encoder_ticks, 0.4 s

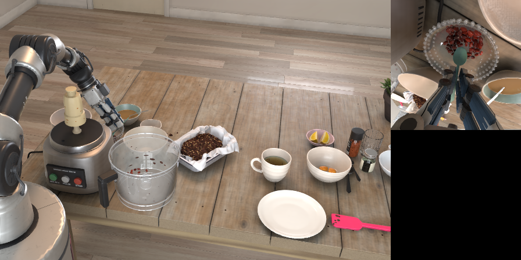R joints -53 68 58 -35 64 102, 501 409 836, 37 -37 -86, 54 83 -12, 9. Torso joints 30. Camera -37 -861 1731, 47 68 -56, 83 -56 3
1443,2816,2706,1652,2778,3214,9,30

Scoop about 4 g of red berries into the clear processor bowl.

1460,2811,2696,1741,2770,3151,0,30
